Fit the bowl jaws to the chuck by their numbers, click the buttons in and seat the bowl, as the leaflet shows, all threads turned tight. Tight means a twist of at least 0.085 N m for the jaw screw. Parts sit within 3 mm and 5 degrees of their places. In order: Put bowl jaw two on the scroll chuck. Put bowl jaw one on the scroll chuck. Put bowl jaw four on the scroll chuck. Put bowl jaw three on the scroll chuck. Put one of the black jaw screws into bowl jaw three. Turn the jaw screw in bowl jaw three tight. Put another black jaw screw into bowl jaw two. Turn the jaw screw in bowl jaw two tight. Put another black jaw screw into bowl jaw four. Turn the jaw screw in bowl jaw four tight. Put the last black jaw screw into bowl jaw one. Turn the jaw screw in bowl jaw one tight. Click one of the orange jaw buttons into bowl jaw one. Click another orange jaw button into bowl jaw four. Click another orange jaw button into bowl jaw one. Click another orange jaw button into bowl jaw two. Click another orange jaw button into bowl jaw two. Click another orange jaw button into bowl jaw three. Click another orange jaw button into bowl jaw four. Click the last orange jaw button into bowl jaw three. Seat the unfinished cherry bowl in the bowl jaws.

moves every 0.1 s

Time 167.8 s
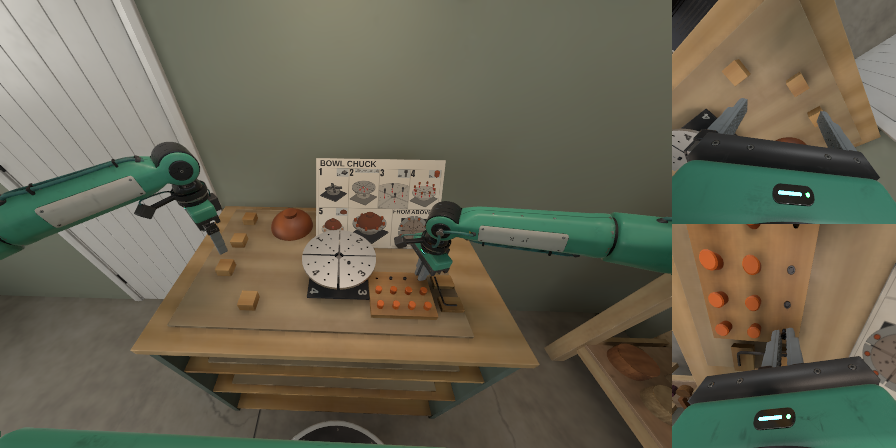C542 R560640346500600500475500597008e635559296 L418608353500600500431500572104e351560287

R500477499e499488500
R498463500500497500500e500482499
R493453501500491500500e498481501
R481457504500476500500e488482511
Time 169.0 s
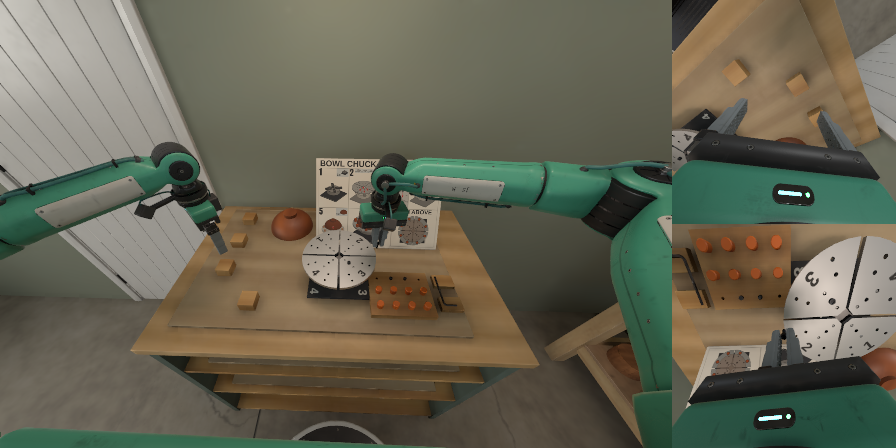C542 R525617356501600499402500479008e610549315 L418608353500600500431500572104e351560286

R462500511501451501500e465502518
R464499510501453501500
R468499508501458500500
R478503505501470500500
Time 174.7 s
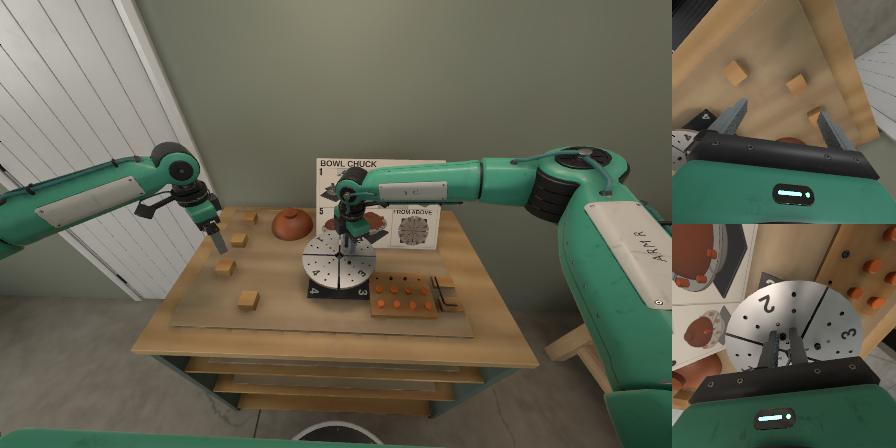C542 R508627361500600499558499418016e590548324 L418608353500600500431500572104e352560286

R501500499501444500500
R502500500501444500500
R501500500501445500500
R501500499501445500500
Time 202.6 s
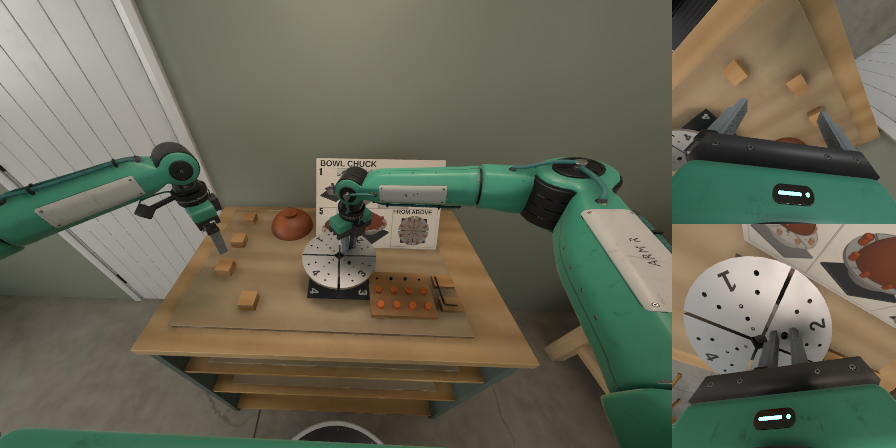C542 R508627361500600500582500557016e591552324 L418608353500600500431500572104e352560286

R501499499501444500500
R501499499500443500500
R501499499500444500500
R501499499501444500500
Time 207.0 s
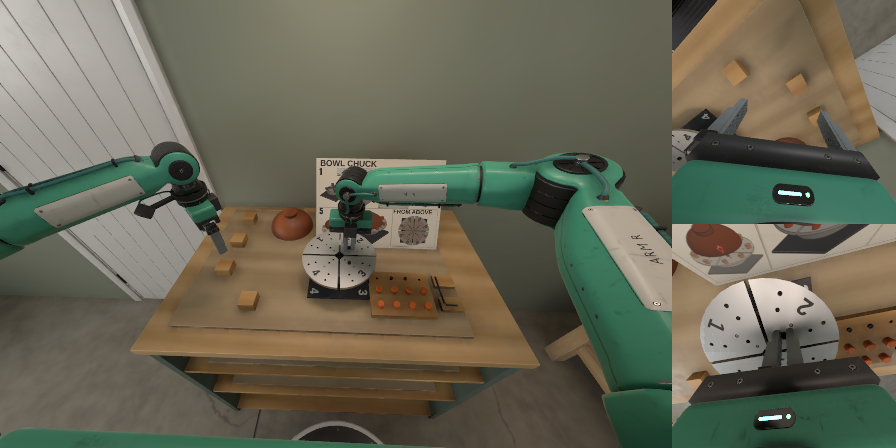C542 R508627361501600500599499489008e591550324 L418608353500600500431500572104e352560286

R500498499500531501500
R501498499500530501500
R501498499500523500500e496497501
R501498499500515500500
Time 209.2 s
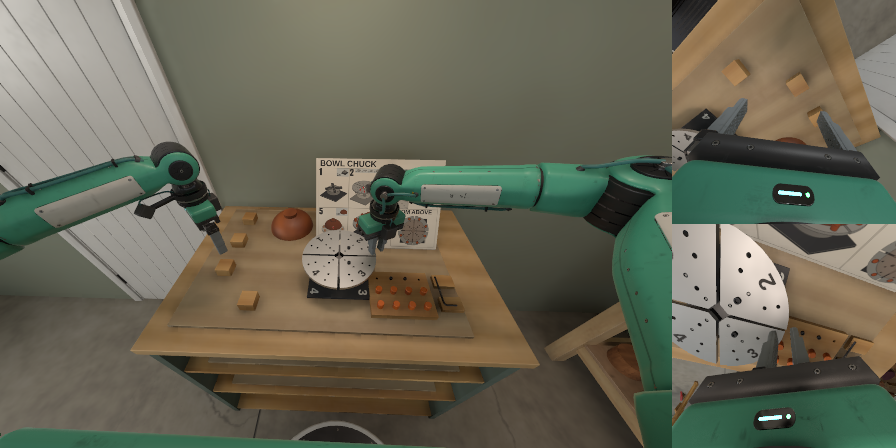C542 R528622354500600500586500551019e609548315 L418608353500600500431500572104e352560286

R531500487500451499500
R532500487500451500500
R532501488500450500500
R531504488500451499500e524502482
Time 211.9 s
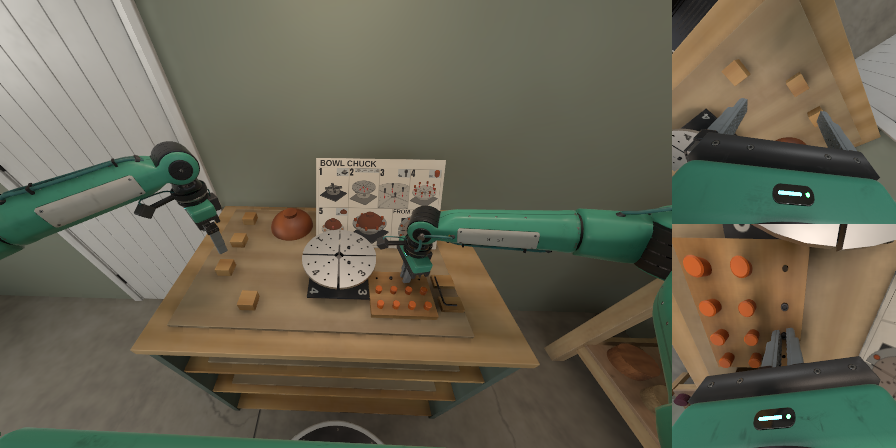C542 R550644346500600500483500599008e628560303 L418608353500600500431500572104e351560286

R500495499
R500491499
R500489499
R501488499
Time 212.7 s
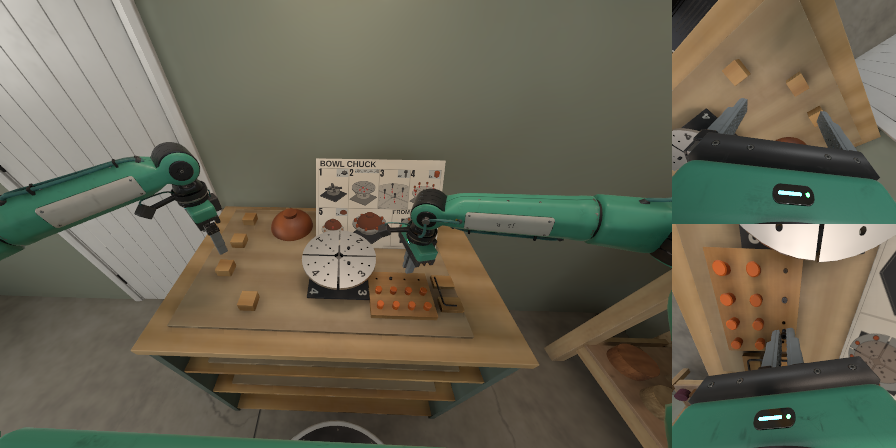C542 R548630346500600500478500598008e628553302 L418608353500600500431500572104e351560286

R475461499500468499500
R465475500500455499500
R461487501500449500500e470493522
R460493500500448500500
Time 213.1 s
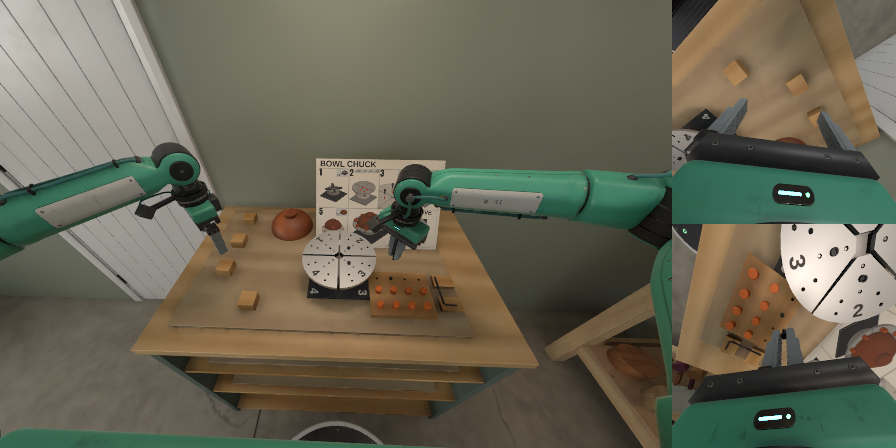C542 R535618346500600500426500568008e619547309 L418608353500600500431500572104e351560287

R461495500501448500500
R461497499501448500500
R461499499500448500500
R461499500500448500500
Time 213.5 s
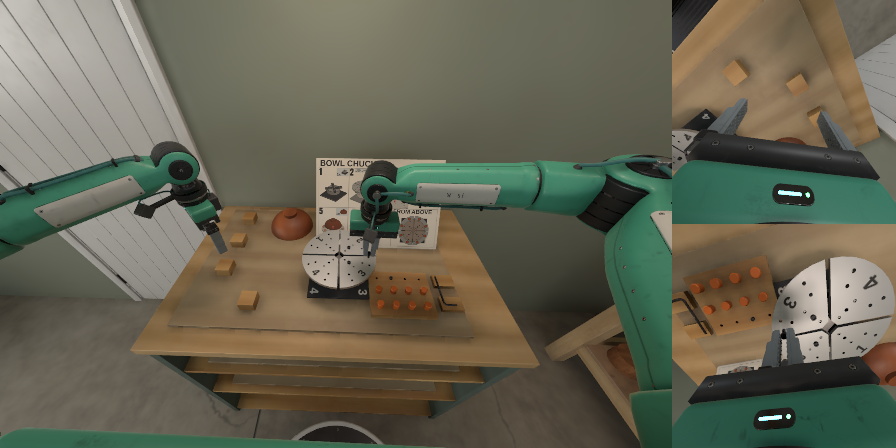C542 R518616347501600500400501497008e605548318 L418608353500600500431500572104e351560286

R461499500501448501500e465504516
R462500499501448500500e466502514
R463499499501449500500e464503513
R466500500500454500500
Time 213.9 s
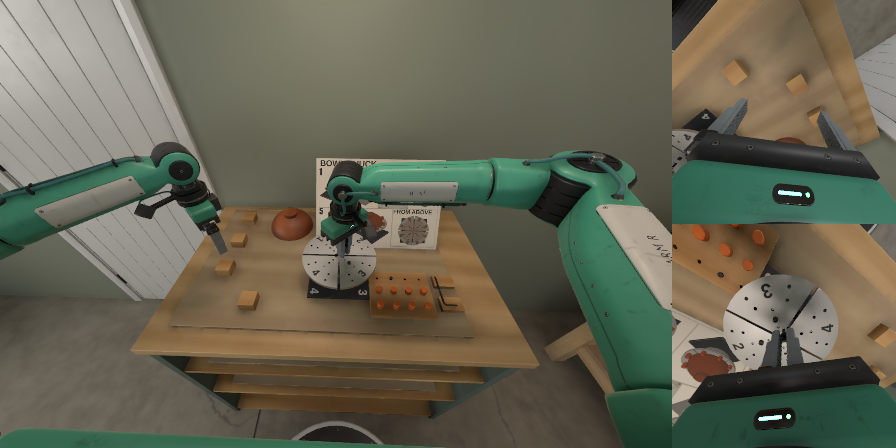C542 R501617347500600500431500428008e591549324 L418608353500600500431500572104e352560286

R476503500500467500500
R486506499501480501500
R495504499501490501500
hold
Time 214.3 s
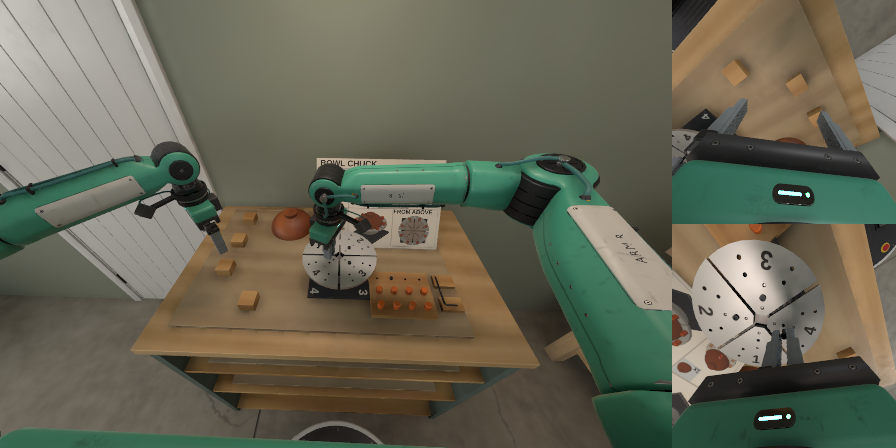C542 R493618347500600500460500408008e584552326 L418608353500600500431500572104e352560286

hold
hold
R501506499
R501511500
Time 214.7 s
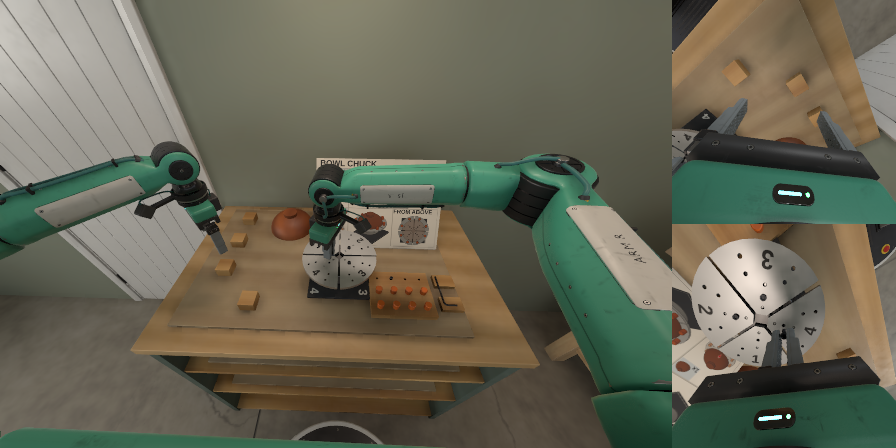C542 R493619347500600500460500408008e584552326 L418608353500600500431500572104e352560286

R501512500
R501509499
R501507499
R501506499
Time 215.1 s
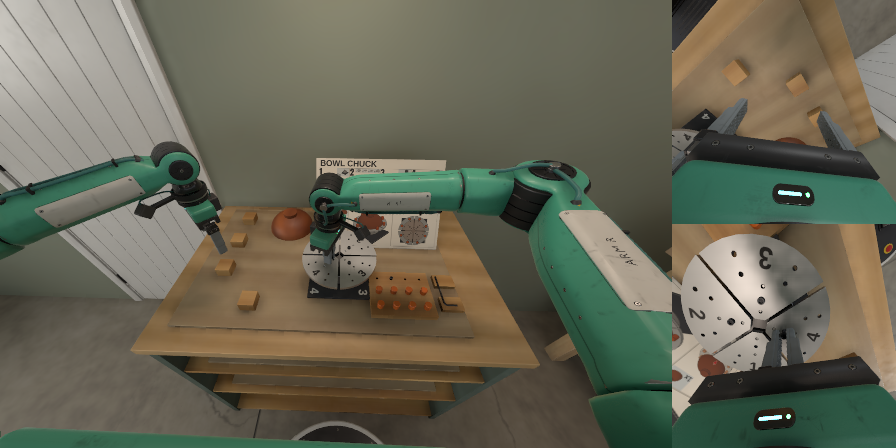C542 R493624347500600500460500408008e584555326 L418608353500600500431500572104e352560286

R501505499
R501504499
R501502499
hold
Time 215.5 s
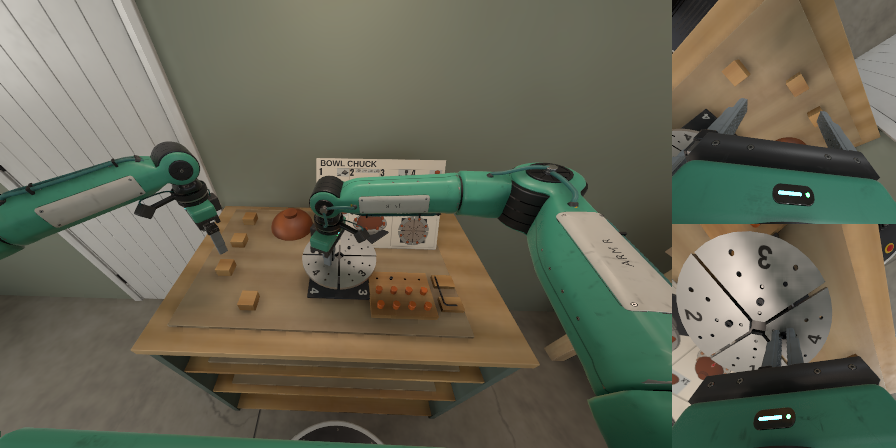C542 R493626348500600500460500408008e583556326 L418608353500600500431500572104e352560287

hold
R501502499499523500500
R501502499499546500500
R501502499500555500500e499497500
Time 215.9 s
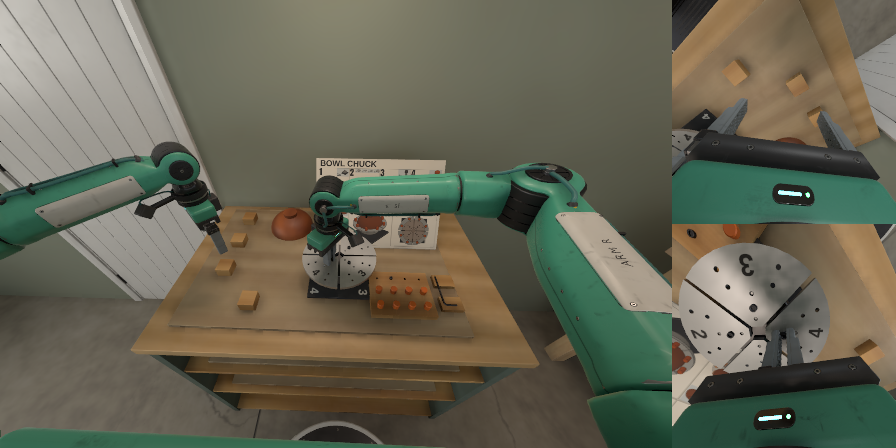C542 R493626348500600500441500420008e583556326 L418608353500600500431500572104e352560287

R501502499500556500500
R501502499499557500500
R501502499499557501500
R501501499500556501500
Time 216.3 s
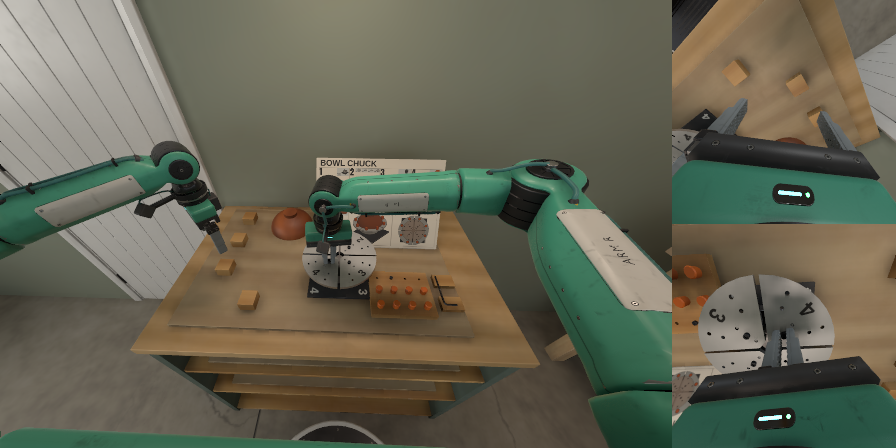C542 R493625347500600500400500500008e583554326 L418608353500600500431500572104e352560287

R502501499500556500500
R502501499499557500500e499497500
R502501499500557500500
R502501499500557500500
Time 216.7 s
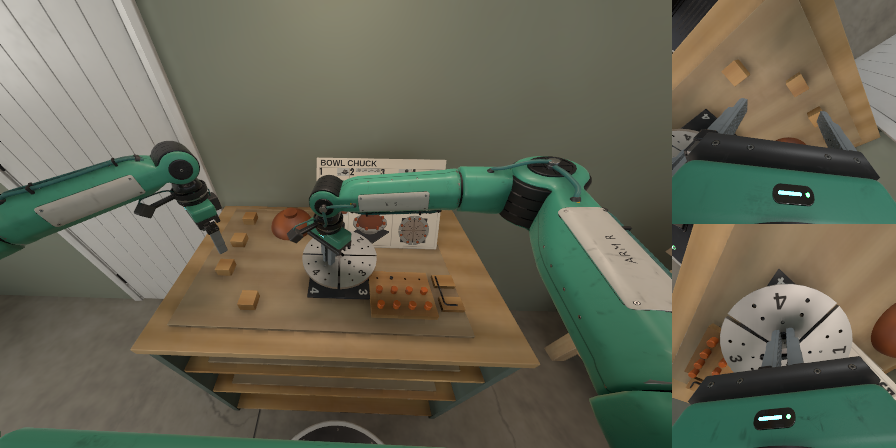C542 R493625347500600500425500566008e583553326 L418608353500600500431500572104e352560287

R502501499500556500500
R502501499499556501500
R502501499499557501500
R502501499499557500500
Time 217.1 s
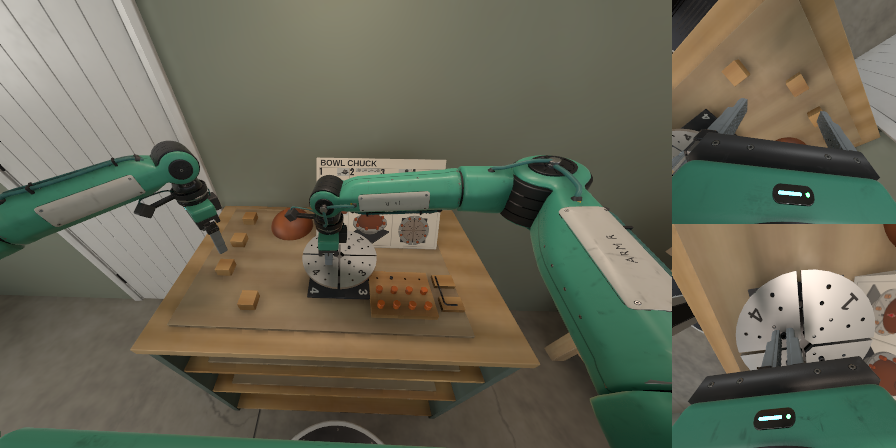C542 R493625348499600500509500600008e583552326 L418608353500600500431500572104e352560287

R502501498499557500500e496497501
R502501498500556500500
R502501498499556500500
R502501498499557500500
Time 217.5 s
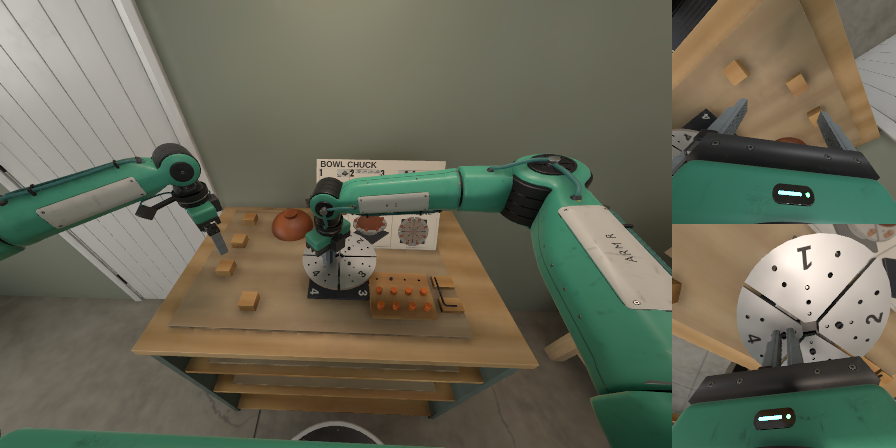C542 R493627348500600500579500561008e583552326 L418609353500600500431500573104e352560286

R502501498499557500500e497496500
R501501498499556500500
R501501498499556500500
R501501498499557500500
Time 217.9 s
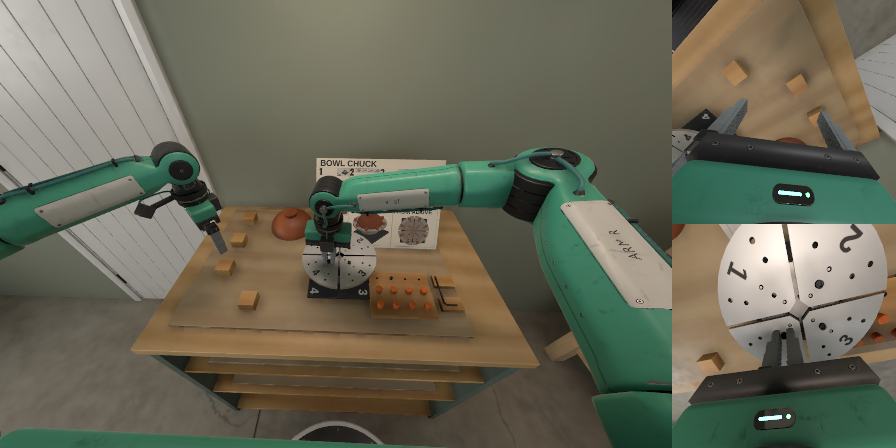C542 R493626348500600500598500482008e582549326 L418608353500600500431500572104e352560287

R501501498499556500500
R501501498499555500500
R501501498499557500500e497495500
R501501498499557501500
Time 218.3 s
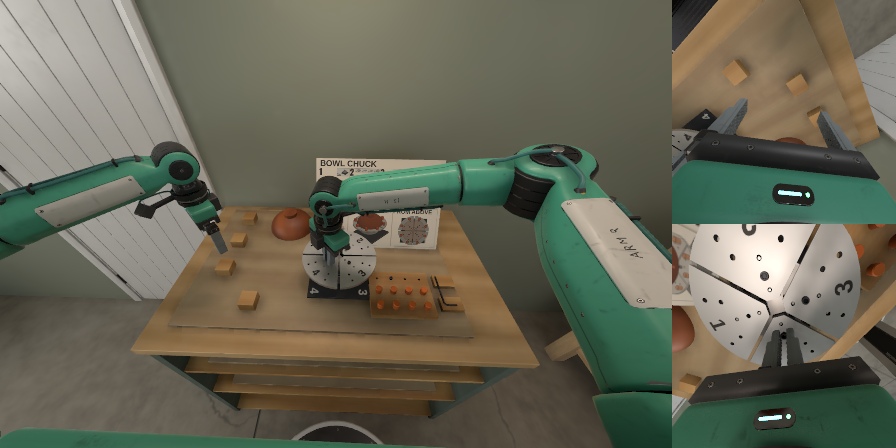C542 R493626348500600500553500415008e581547326 L418608353500600500431500572104e352560287

R501501498500552500510
R500501498500533500507
R500500498500512500500
R501501499
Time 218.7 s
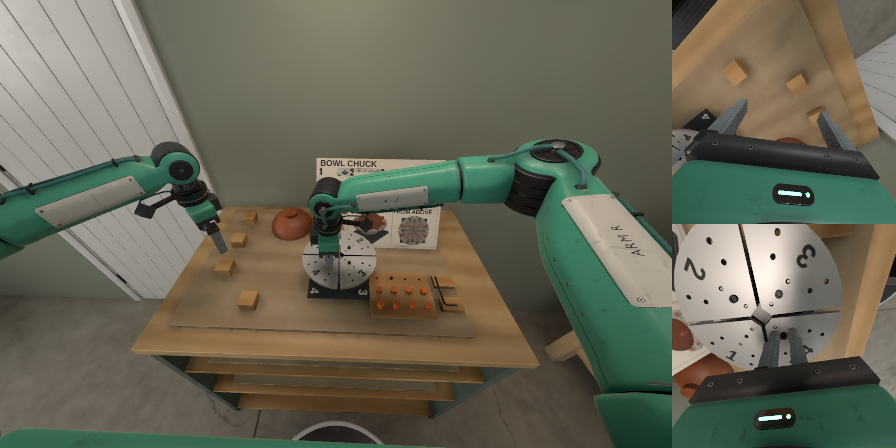C542 R493626347500600500505500400015e581546326 L418608353500600500431500572104e352560286

R502503499500496500500
R501502499500477500500
R501500499500456500500
R501500499500446500500
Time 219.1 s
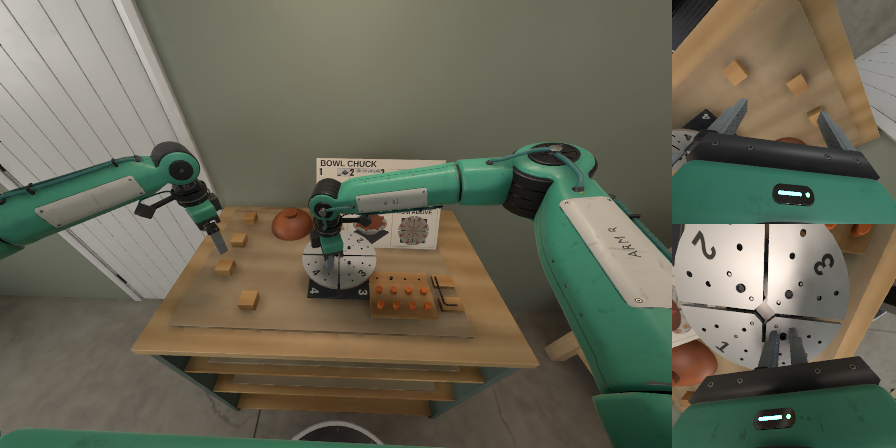C542 R493627347500600500537500407015e581548326 L418608353500600500431500572104e352560287

R502500500501444500500
R502500500501445500500e501503500
R501500499501443500500
R501500499501444500500
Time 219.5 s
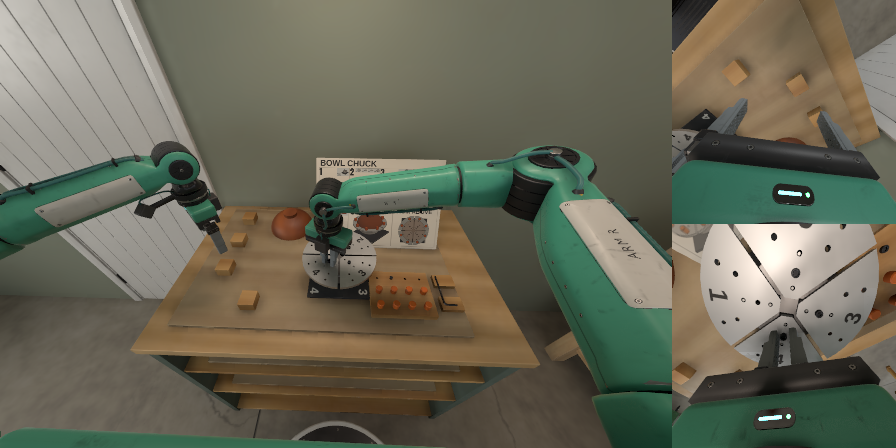C542 R493627347500600500594500466015e581549326 L418608353500600500431500572104e352560287

R501500499500444500500
R501500500500444500500
R501501500501444500500
R501500500501445500500
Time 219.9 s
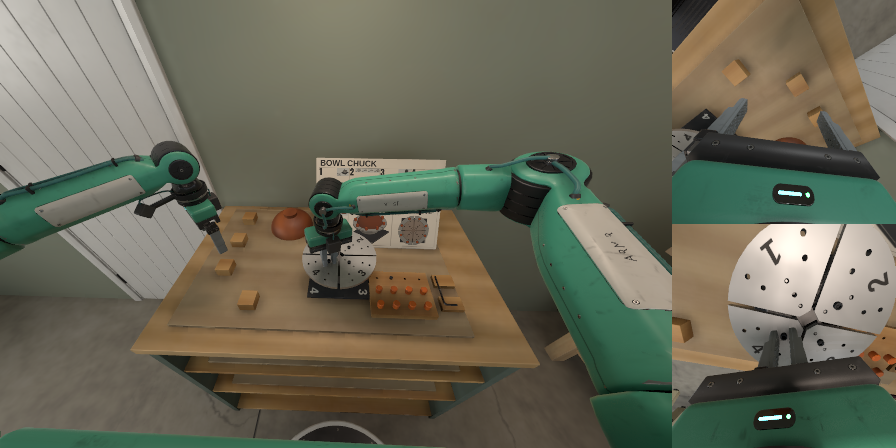C542 R493627347501600500588500547015e582551326 L418608353500600500431500572104e352560287

R501500499501444500500e501502500
R501501499500443501500
R501500499500444500500
R501500499501444500500
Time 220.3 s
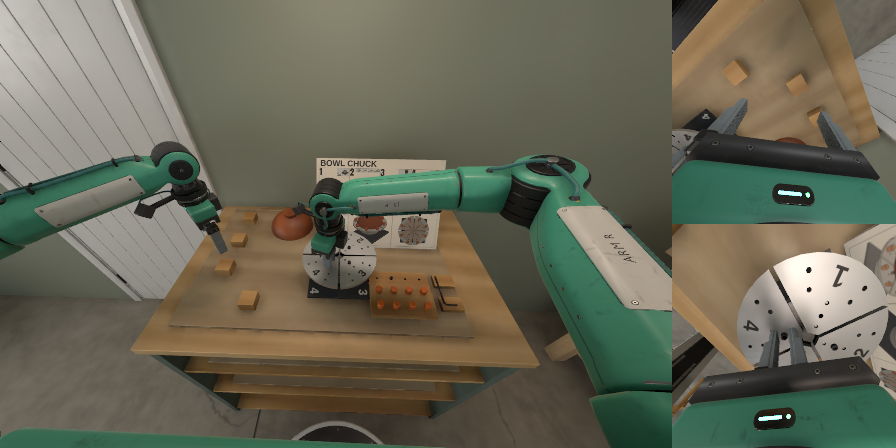C542 R494627347501600500525500597015e582552326 L418608353500600500431500572104e352560287

R500500499501444501500
R501500499500444500500
R502500500501444500500e500502500
R502500500501444500500
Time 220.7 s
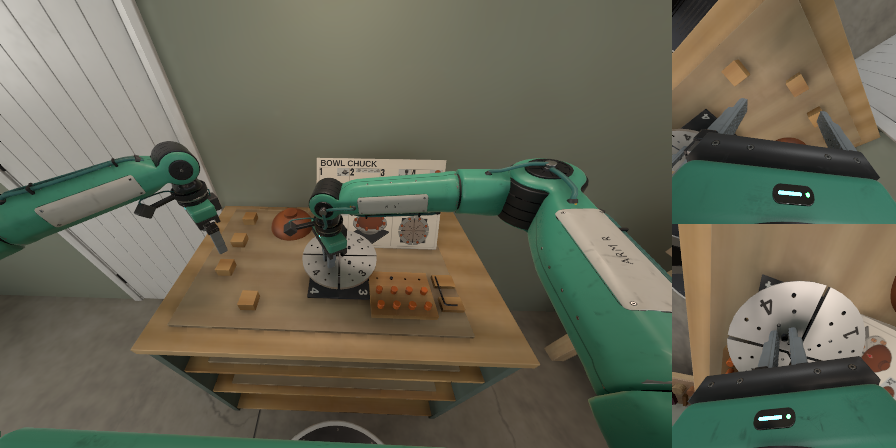C542 R493627347500600500445500583015e583554326 L418608353500600500431500572104e352560287

R502500500501444500500
R501500500500443500500
R501500500500444500500
R501501499501444500500e500500500
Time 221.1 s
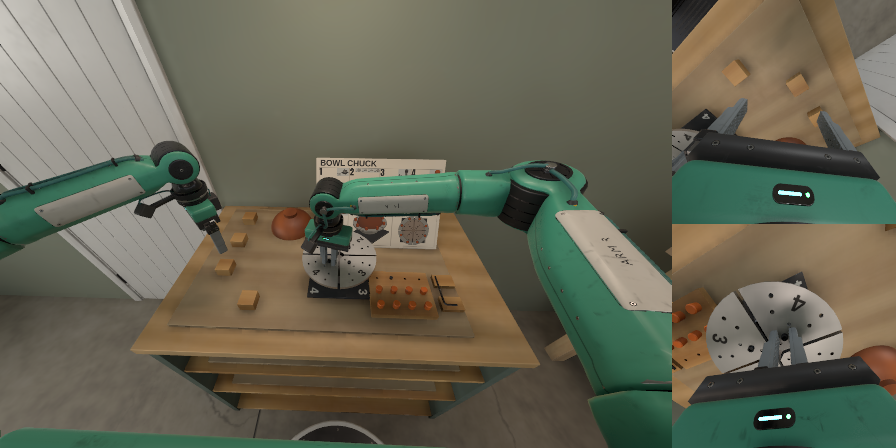C542 R493627348500600499403500525015e583555326 L418608353500600500431500572104e352560287

R501500499501444500500
R501500500501444500500
R501501500501444500500
R501501499501444500500
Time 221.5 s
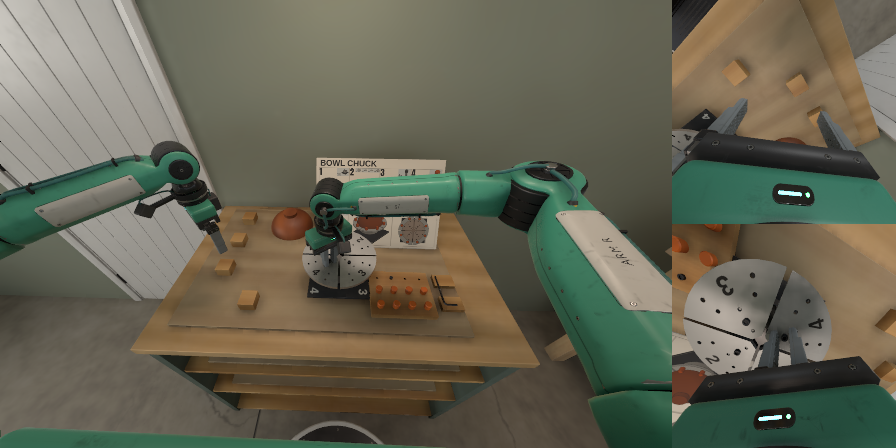C542 R494627347500600500422500437015e583555326 L418608353500600500431500572104e352560287

R500501499500447500500
R500500499500467500500
hold
hold
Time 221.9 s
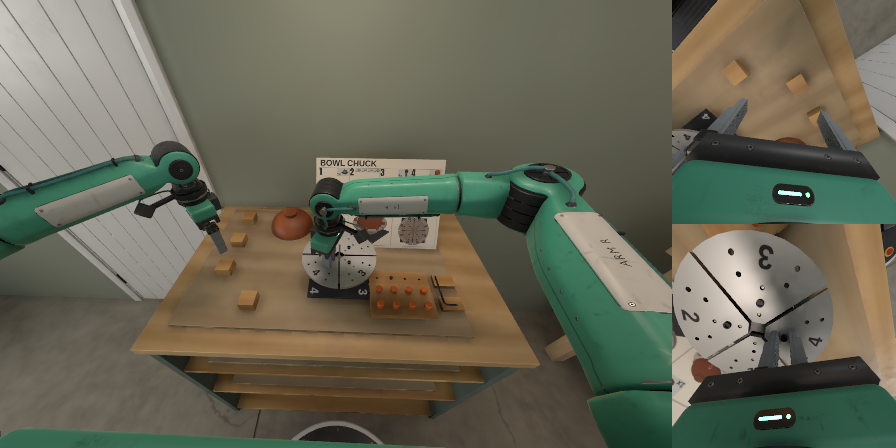C542 R494627347500600500462500407015e583556326 L418608353500600500431500572104e352560287

hold
R500500499
R500499500500500500484
hold
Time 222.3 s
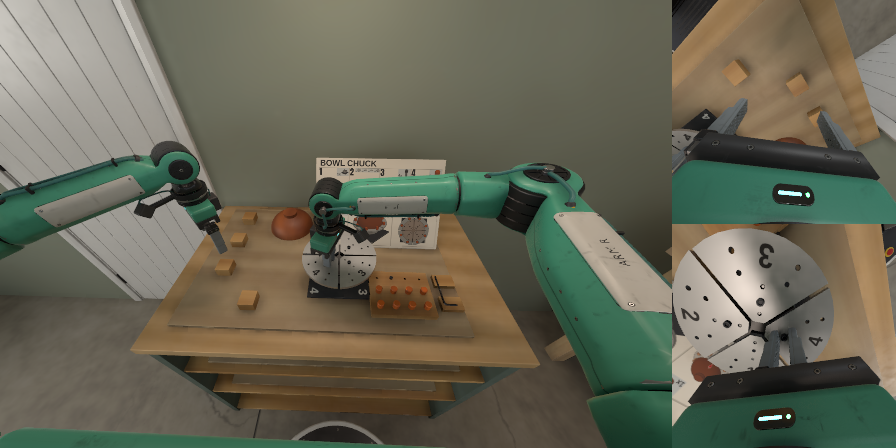C542 R493627347501600500462500407009e583556326 L418608353500600500431500572104e352560287

R500499499
hold
R500499499500504501500
R500499499500523501500
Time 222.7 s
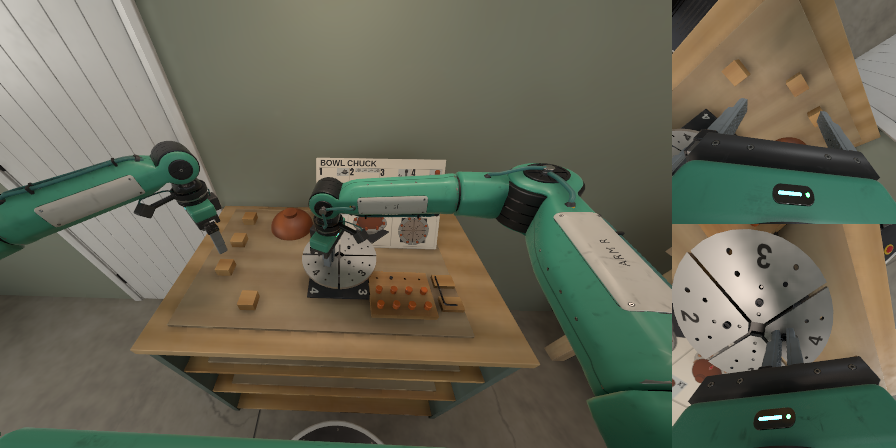C542 R493627347500600499456500410008e583556326 L418608353500600500431500572104e352560287

R500499499500544500500
R500499499500553500500e499495500
R500499499500556501500
R500499499500556501500
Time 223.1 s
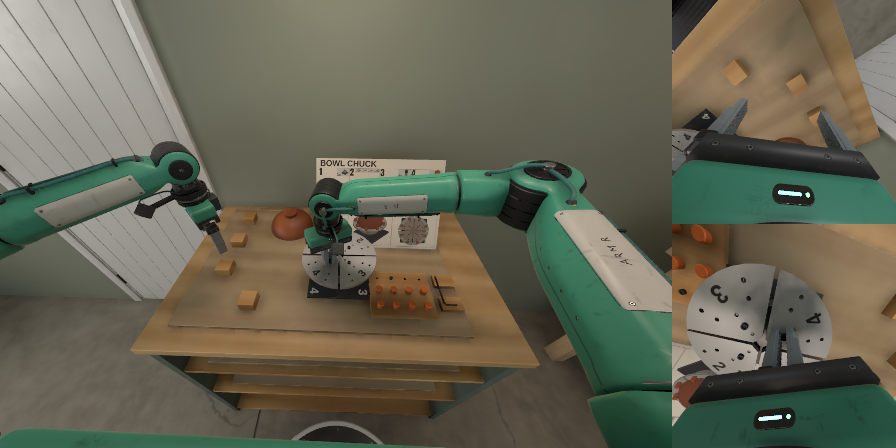C542 R493627347500600500406500467008e582555326 L418608353500600500431500572104e352560286

R501499499500556501500
R500499499500557501500
R501499499500556501500
R500499499500556501500e500499500
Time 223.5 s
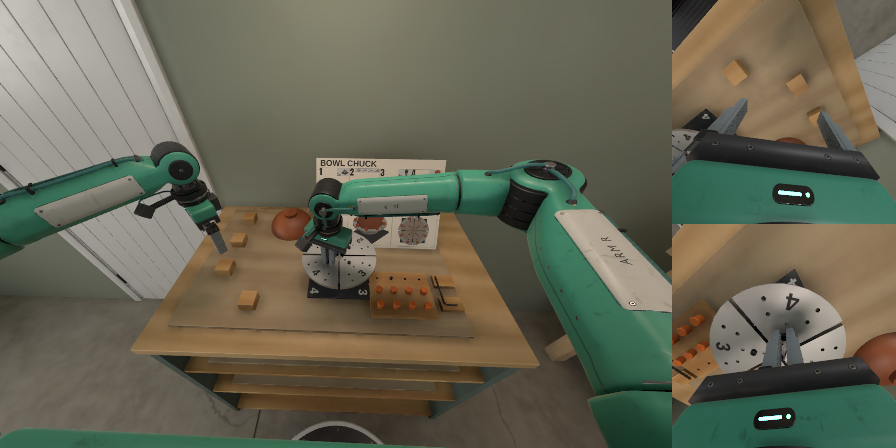C542 R493627347500600500412500548008e582554326 L418608353500600500431500572104e352560286

R501499499500556501500
R501499499500556501500
R501499499500556501500e499497500
R501499499500556501500
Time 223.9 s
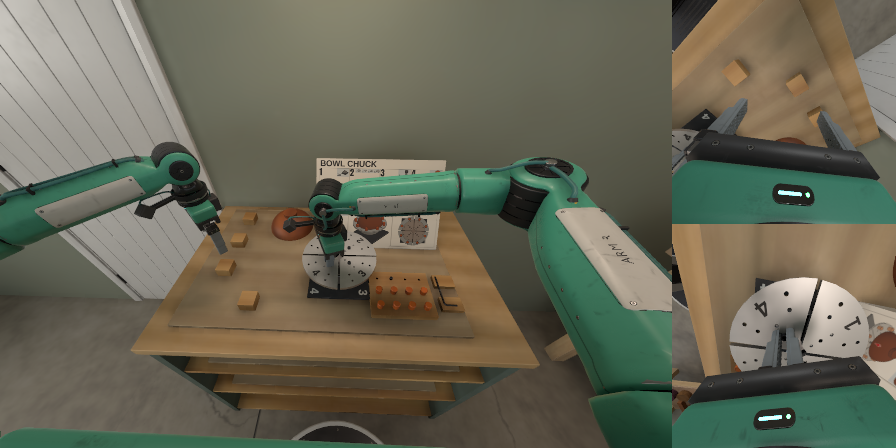C542 R493627347500600500477500597008e582553326 L418608353500600500431500572104e352560286

R501499499499556501500
R500499499499556501500
R500499499500557501500
R500499499500556500500e498496500
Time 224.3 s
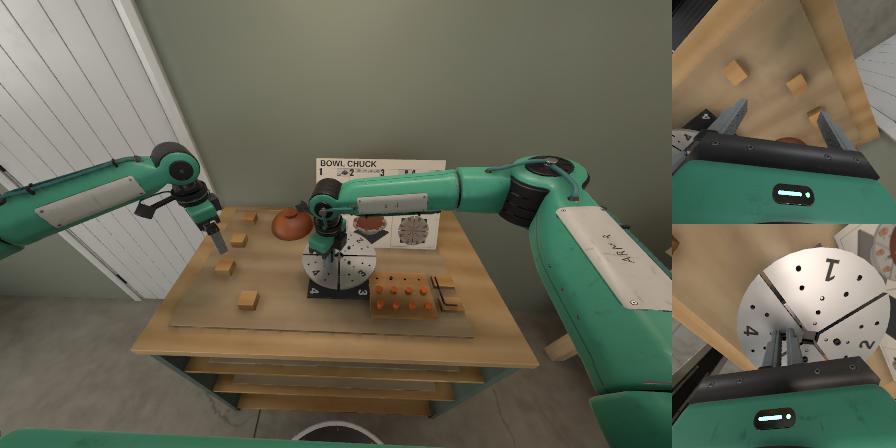C542 R493627347500600500557500582008e582553326 L418608353500600500431500572104e352560286

R500499499500556500500
R500499499500556501500
R500499499500556501500
R500499499500555501500e498495500
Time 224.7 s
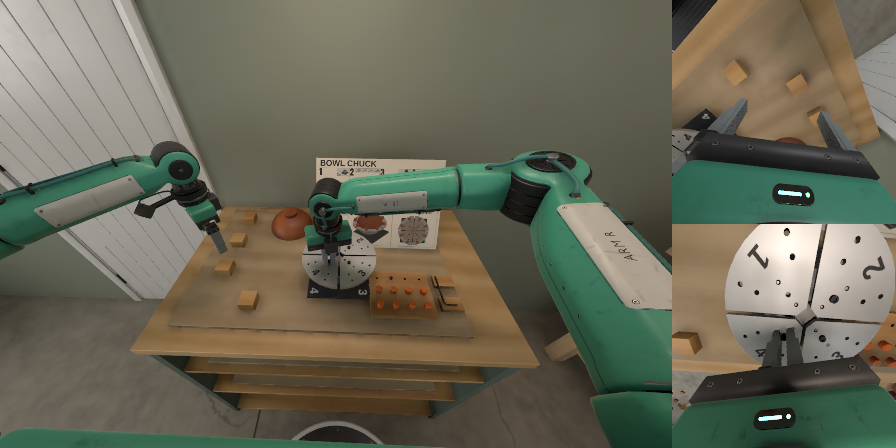C542 R493627348501600500599499514008e581551326 L418608353500600500431500572104e352560286

R500499499500556501500
R500499499500556501500
R500499498500556501500
R500499498500557501500
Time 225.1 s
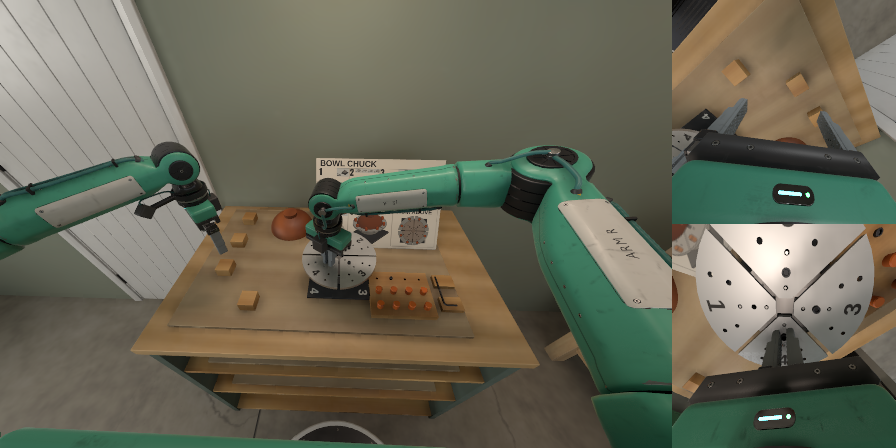C542 R493627347501600500583499444008e581549326 L418608353500600500431500572104e352560286

R500499498500556501500
R500499499500556501500e497495500
R500499499500551501510
R500499499500533501508
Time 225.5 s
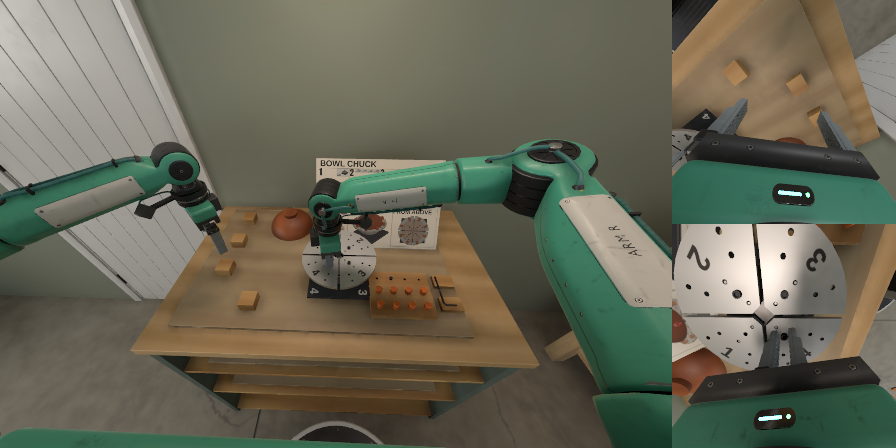C542 R493627348501600500510500401017e580546326 L418608353500600500431500572104e352560286

R500499499500513501500
hold
R502499499500496500500
R502499498500476500500
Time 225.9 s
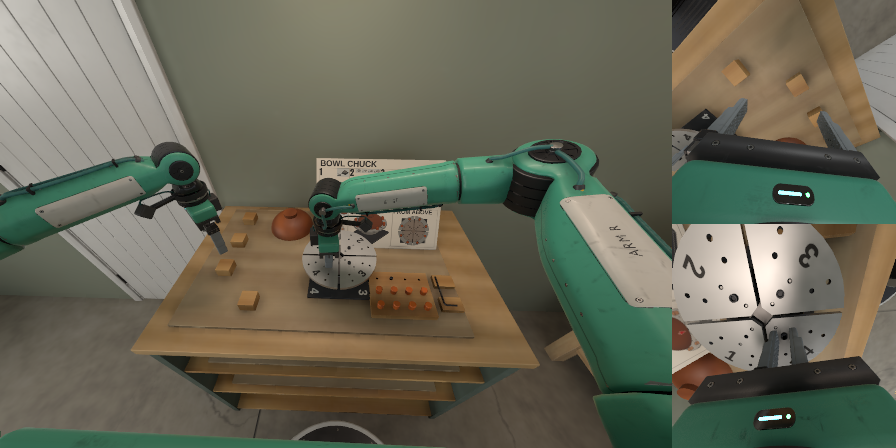C542 R493627348500600500512500401016e580546326 L418608353500600500431500572104e352560286

R501499498501456500500
R501500499501446500500
R501500499501444500500
R501499500501444500500
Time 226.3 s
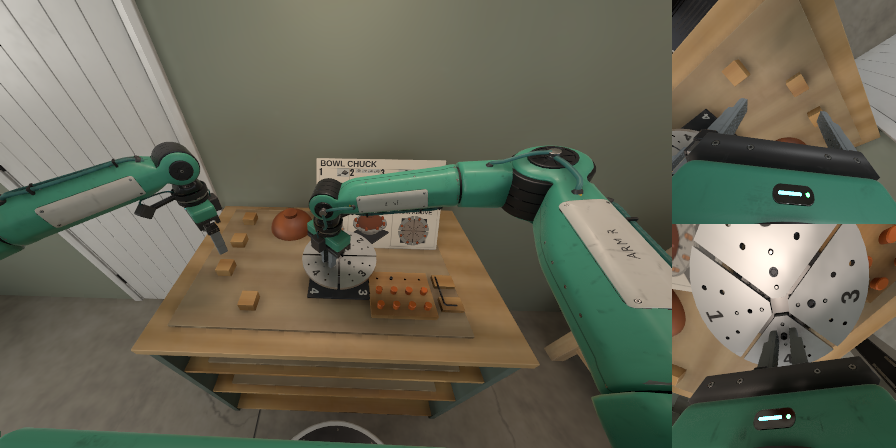C542 R493627347500600500579500439016e581549326 L418608353500600500431500572104e352560286

R501499499500444500500
R501500499500444500500e498504501
R501499499501444500500
R501499499501445500500
